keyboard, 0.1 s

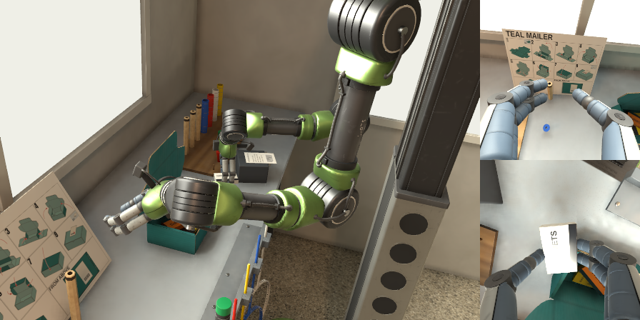R 21 803 1256, 0 100 0, 22 0 -98, 43, tips 0 -30 145, 12 31 147, -12 31 146. L -192 580 731, -78 59 21, 27 1 96, 36, tips 0 27 145, 12 -26 146, -12 -26 147. Base. Camera 920, 4 51 86, 100 -9 0

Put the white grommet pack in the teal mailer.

R> a16 r3 s16 e2 x15
